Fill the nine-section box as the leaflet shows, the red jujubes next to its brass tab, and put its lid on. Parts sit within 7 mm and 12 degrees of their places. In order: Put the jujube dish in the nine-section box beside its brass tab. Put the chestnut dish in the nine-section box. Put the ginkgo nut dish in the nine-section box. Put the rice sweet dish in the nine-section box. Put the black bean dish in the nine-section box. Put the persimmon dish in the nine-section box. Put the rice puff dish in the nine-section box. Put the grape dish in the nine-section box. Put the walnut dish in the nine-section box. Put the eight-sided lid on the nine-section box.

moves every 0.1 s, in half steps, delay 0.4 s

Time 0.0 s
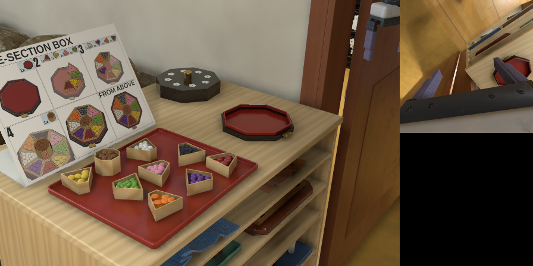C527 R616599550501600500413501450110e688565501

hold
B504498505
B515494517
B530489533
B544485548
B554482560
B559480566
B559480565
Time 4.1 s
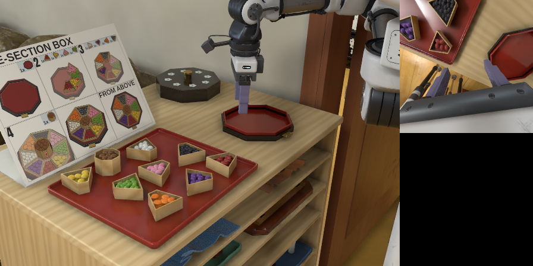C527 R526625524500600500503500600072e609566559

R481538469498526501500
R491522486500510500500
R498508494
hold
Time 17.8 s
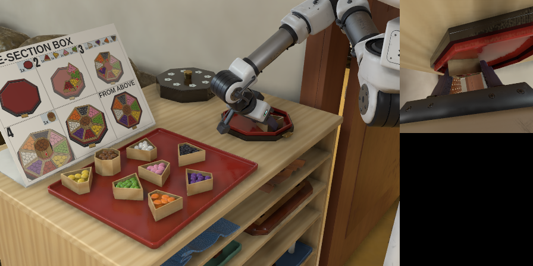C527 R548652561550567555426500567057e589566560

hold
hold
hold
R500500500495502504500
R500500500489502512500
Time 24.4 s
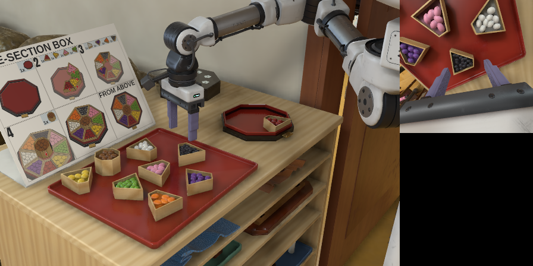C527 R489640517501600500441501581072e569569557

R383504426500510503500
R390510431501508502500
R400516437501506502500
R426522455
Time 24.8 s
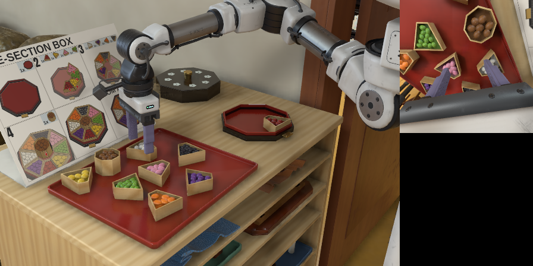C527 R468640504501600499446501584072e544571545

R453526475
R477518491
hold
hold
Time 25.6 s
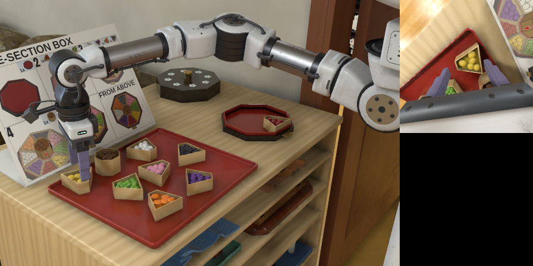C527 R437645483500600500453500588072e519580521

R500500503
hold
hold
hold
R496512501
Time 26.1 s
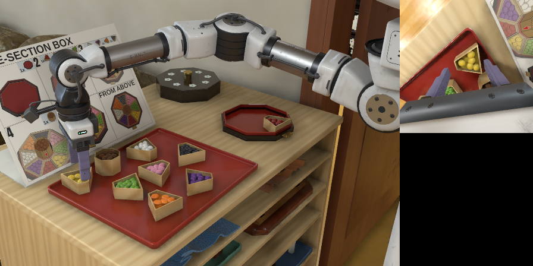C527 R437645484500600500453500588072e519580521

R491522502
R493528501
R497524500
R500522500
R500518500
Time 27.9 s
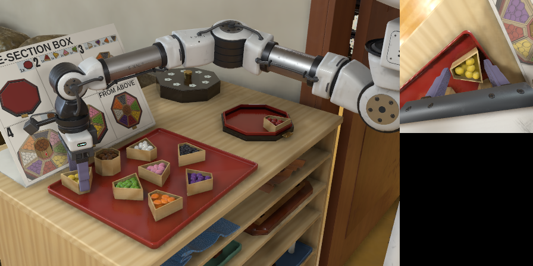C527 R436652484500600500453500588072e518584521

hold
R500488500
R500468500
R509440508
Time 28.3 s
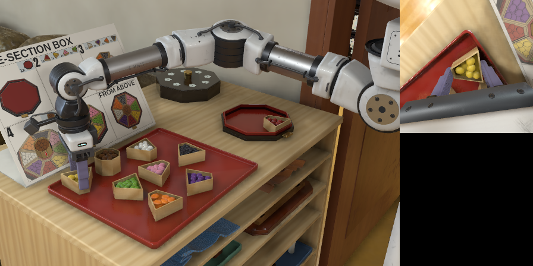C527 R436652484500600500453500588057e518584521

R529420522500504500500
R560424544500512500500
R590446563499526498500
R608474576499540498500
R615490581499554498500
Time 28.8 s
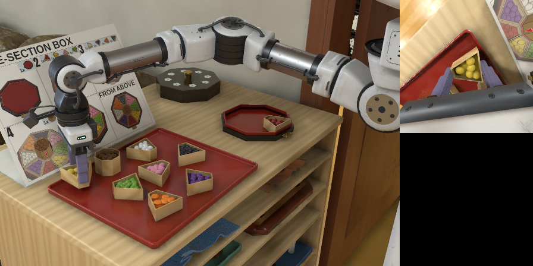C527 R436646484500600500453500588057e519581521

R616498583499562498500e612482587
R616500583499566498500e618496581
R616500583499566498500e620494569
R616500583500566497500e625506562
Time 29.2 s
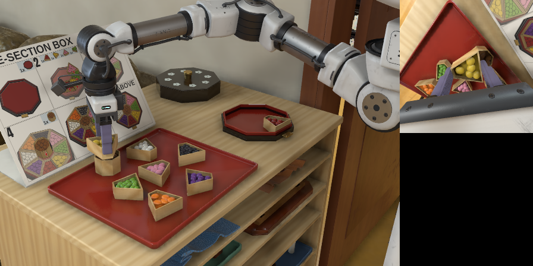C527 R452635495499600500467500594057e533571536

R618500581500566497500e629512554
R619502583499566498500e636502540
R617500584500566500500e640484524
R616500583499564498500e638486512
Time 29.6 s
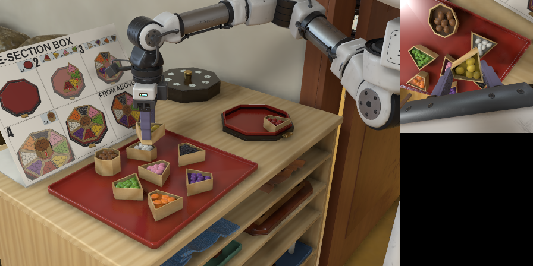C527 R475635512499600499510501599057e557568552

R618500581499564498500e637518511
R616500583499566498500e638524502
R617500584499566498500
R617500584500566497500
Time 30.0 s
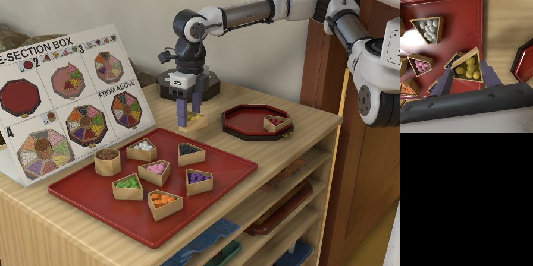C527 R499635528499600500553501585057e583567560

R618502581502564499500
R615504581502562499500
R612512578499552498500
R604522575499538498500
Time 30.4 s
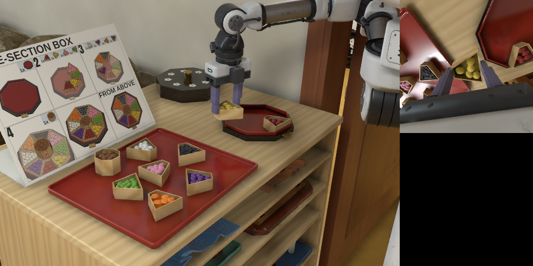C527 R522635544499600499584501554057e611570560

R583532558500524500500
R554538536
R524532516502504499500
R508518506
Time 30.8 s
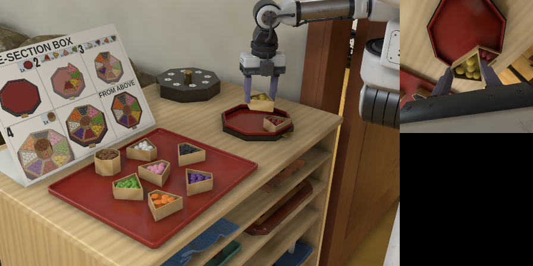C527 R545636560499600500599501515057e635568552

hold
hold
hold
R498508504
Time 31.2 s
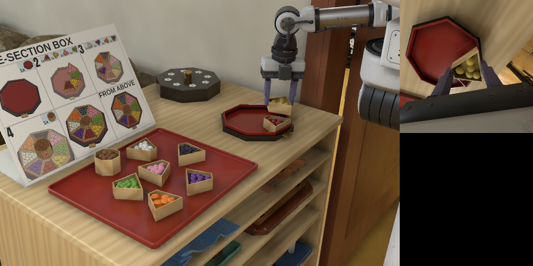C527 R557642568499600500600501504057e644572547

R497518505
R498524504
R498524501
R502522499e501518504
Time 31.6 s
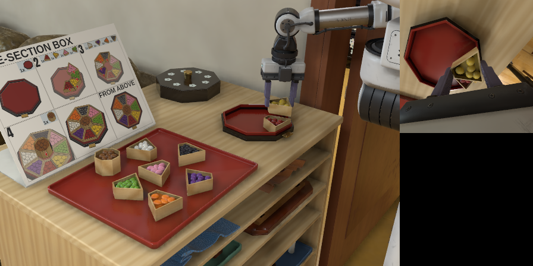C527 R557643569500600500600500504057e644572547

R503520497
R504516499
R504512499
R503512497
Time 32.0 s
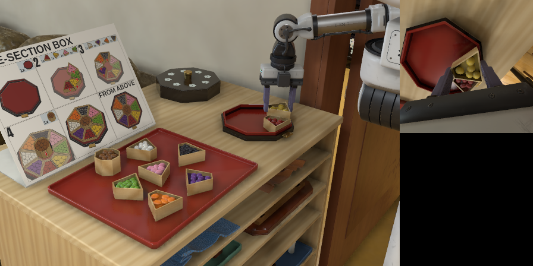C527 R557648569500600500600500504057e644574548

R502512499
R502508499
hold
hold
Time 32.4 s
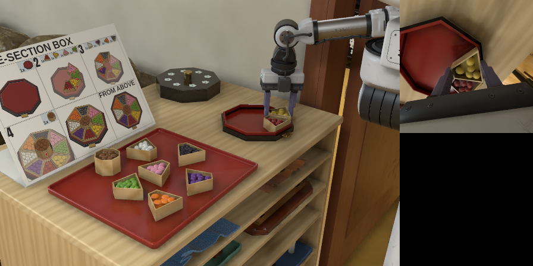C527 R557651569500600500600500504057e644577549

R500500500
hold
hold
hold
R500500500500500500515
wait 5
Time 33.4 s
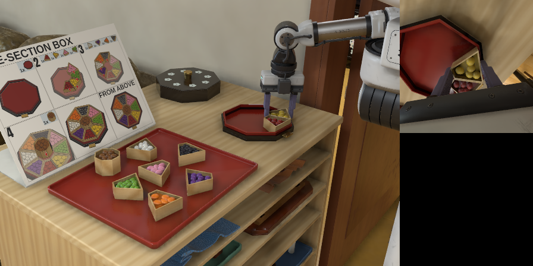C527 R557652569500600500600500504057e644577549

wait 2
R500482500
R496462495
R475446474500498500500
R448444450
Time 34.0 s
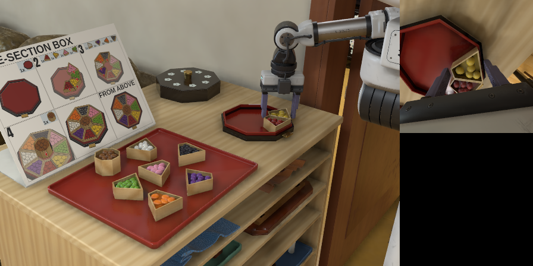C527 R557652569500600500600500504072e644577549

R423460426500496500500
R410480414499494498500
R403494406499490498500
R402498405500490500500
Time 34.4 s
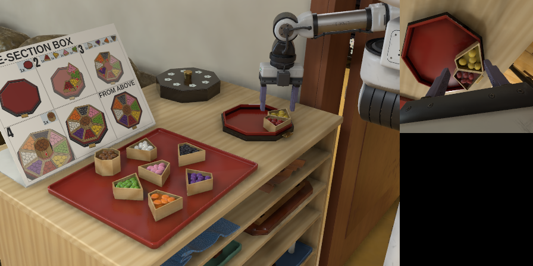C527 R554644566499600500600501504072e644574548

R402500405498490501500
R402500405498490501500e381498529
R403500406498490501500
R403500406500490500500
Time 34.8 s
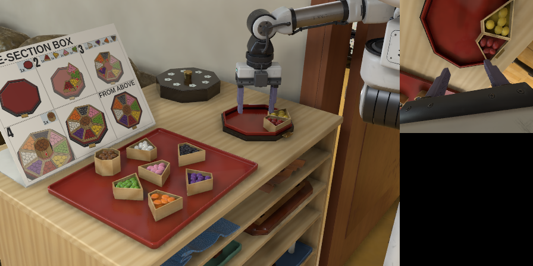C527 R537640549501600500600499509072e628568555

R403500406500490500500
R403500403500490500500
R403500403498490501500
R403500406498490501500
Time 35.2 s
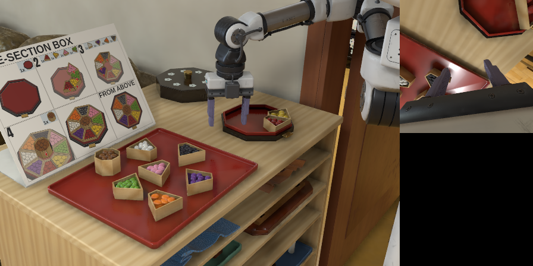C527 R517640530500600500599500516072e605567560

R403500406498490501500e373514463
R403500406500490500500e376516455
R403502406501490502500
R405504408500490503500
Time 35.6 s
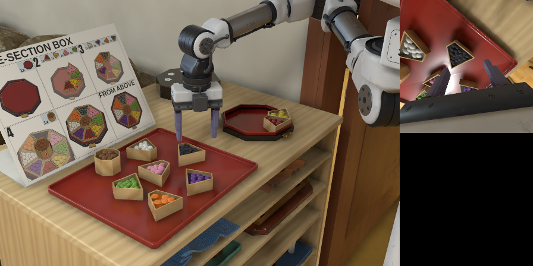C527 R498640511501600500597499522072e577565558

R411510413
R422514422500496500500
R443520444
R463522466
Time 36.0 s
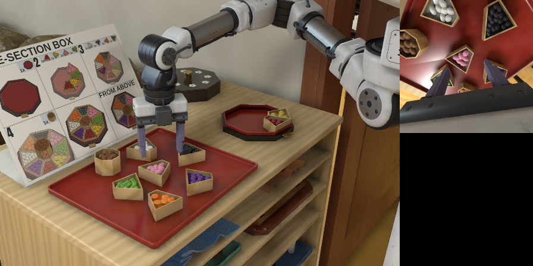C527 R479640493501600500596499529072e552568549

R483516486500500503500
hold
hold
hold
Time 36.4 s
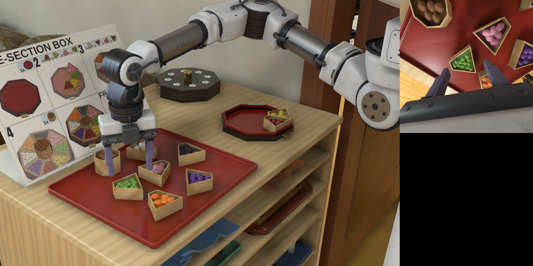C527 R465643478501600500595499532072e534571537

hold
R498512504500498500500
R498524507
R498530504
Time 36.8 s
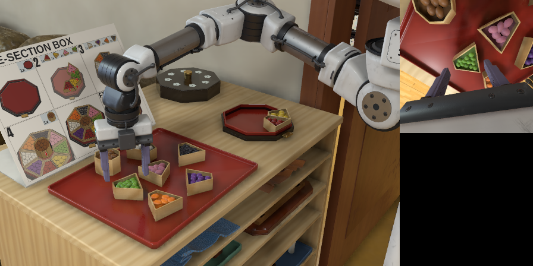C527 R463645477500600500595500532072e532573535

R498526501
R500522500
R501520502
R500514500
R500506500
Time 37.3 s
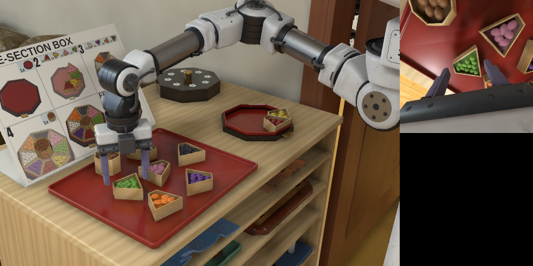C527 R463648478500600500594500533072e531575536

hold
hold
R500500500500500500481
hold
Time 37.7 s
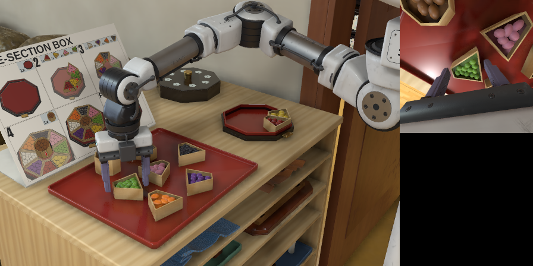C527 R463652478500600500594500533072e531576536

hold
hold
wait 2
R500488500
R500466500
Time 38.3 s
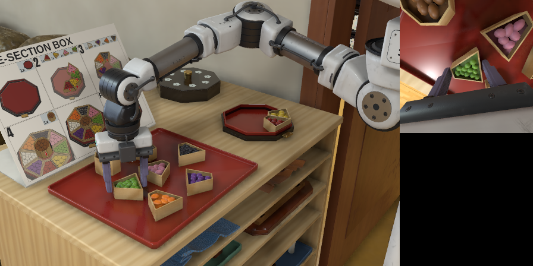C527 R463652478500600500594500533058e531576536

R509440511
R524418529
R550422557500496500500
R572446583500492500500
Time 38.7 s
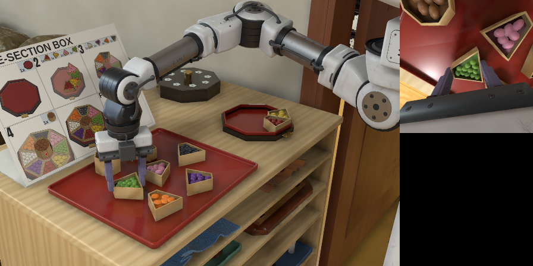C527 R463651478500600500594500533057e531576536

R588476601499488498500e610488575
R593492608499486498500e618500573
R596498608499484498500e623508566
R596500608502482499500
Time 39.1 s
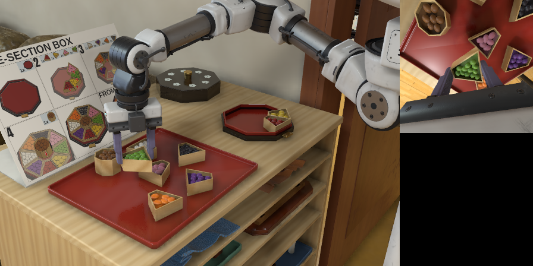C527 R470637486499600500594500534057e538568540

R596502608502482499500
R596502608500482500500
R597500609500482500500
R596500608500482500500
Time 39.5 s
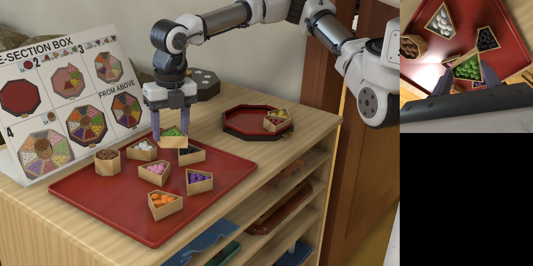C527 R488635507499600499590501543057e561567554

R596500608502484499500
R596500608502484499500
R596500608502484499500
R596502608500482500500
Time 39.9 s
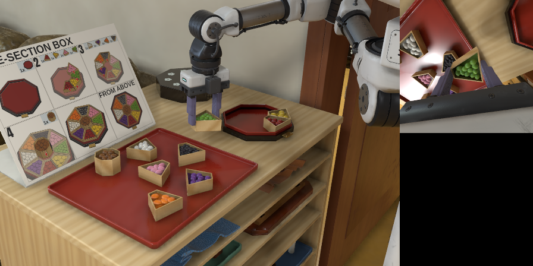C527 R507635528499600500584501555057e588569561

R596502608502482499500e601528478
R596504608502484499500
R590512602502486499500
R585524596500488500500
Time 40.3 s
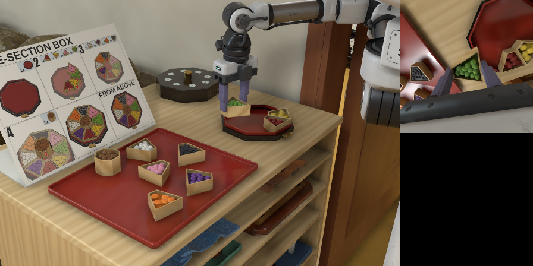C527 R526635549499600500577501564057e613572560

R567534574
R544538549
R519530523502500499500
R506516508
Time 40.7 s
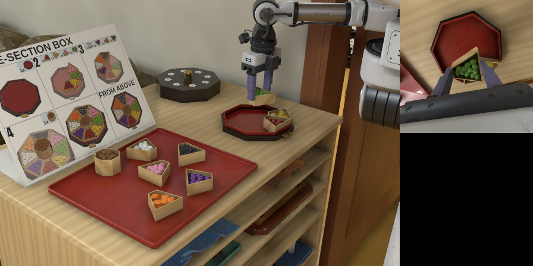C527 R544637570500600500570500572057e632577556

hold
hold
hold
R497512500500498500500
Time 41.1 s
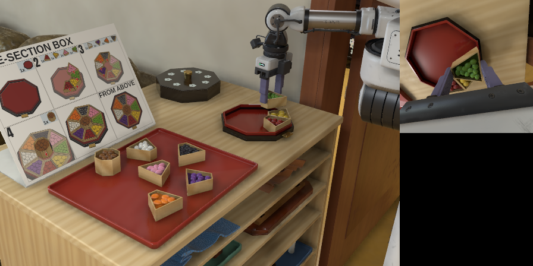C527 R552643579500600500568500573057e639582553

R496524501
R496532501
R500528503
R504522502
R504518502
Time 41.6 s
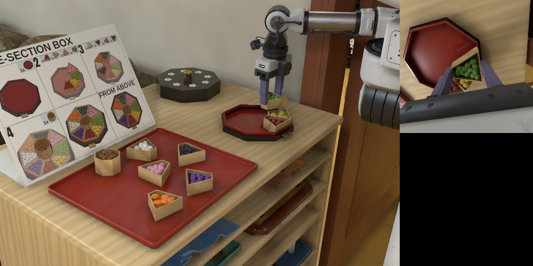C527 R552645579500600500568500574057e639582553

R503514500
R501512502
R501508502
hold
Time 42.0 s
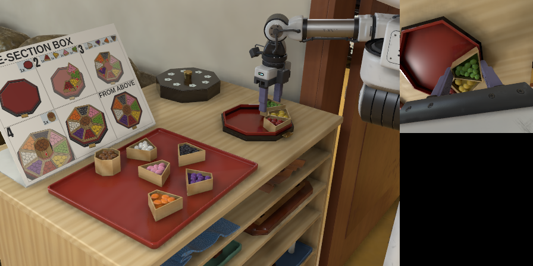C527 R552650580500600500567500574057e639585554

hold
R501502502500500500515
hold
hold
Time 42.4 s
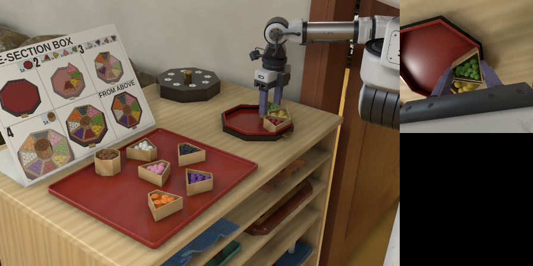C527 R552652580500600500568500574057e639586554

hold
hold
hold
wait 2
R499480498
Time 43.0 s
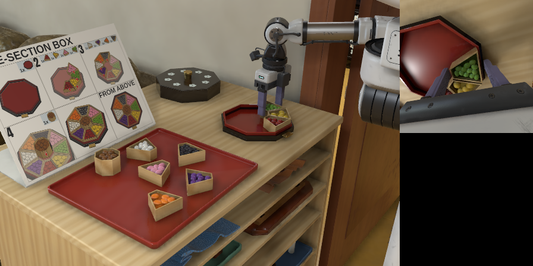C527 R553652580500600500568500574072e639586554

R494458492500498500500
R474444469500490500500
R451446445500476500500
R434460427500448500500
R429480421500424500500
R432494422500412500500
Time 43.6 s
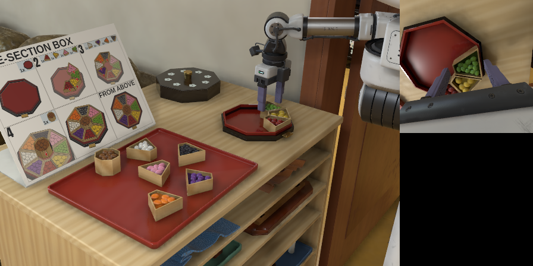C527 R552647579500600500567500574072e639584554

R434500425500408500500
R436500426500406500500
R436500426500406500500e431516524
R437500428500408500500e427518522
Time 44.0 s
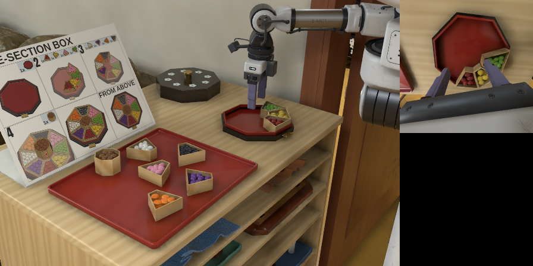C527 R539640565500600500534500594072e631580557

R437500428498408501500
R435500429500406503500
R435500429501406502500
R437500428500406500500
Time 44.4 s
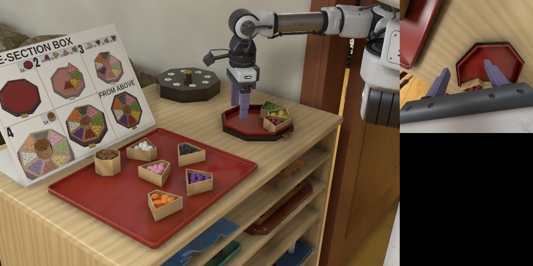C527 R526640550500600500470500595072e618582562

R436500426500408500500
R436500426500408500500
R437500428500406500500
R437500428500406500500
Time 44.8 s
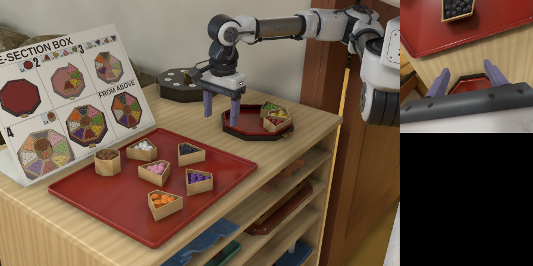C527 R514640536500600501418499558072e602585565

R437502428498408501500
R437502428498408501500
R437504428501408502500
R434508425501418502500
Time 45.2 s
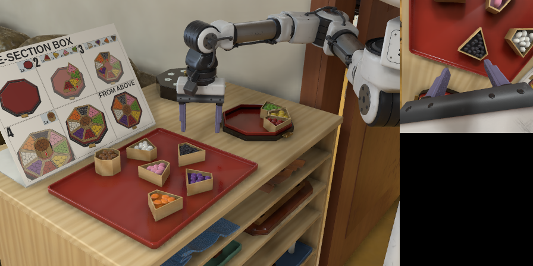C527 R501640521500600500400500497072e583586564

R434514425500432500500e406518459
R447520440500458500500
R465524461500480500500
R485516482
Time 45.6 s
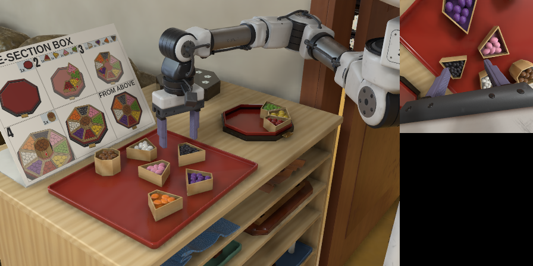C527 R490640508500600500417500444072e564587560

hold
hold
hold
R500512500498498501500
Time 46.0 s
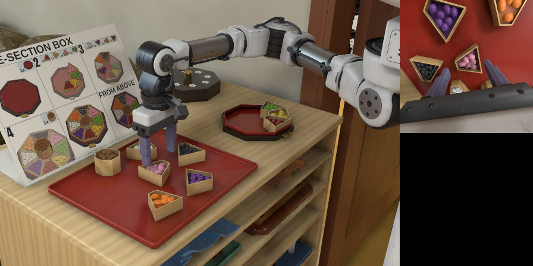C527 R479644496501600500440501420072e549590553

R501524502
R501530502500498500500
R500526500
R499522498
R500518500
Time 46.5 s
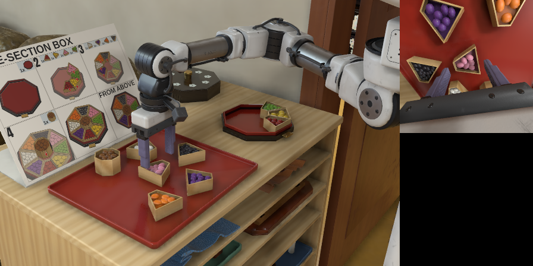C527 R479645495500600500441500420072e549591553

R501512502
hold
hold
hold
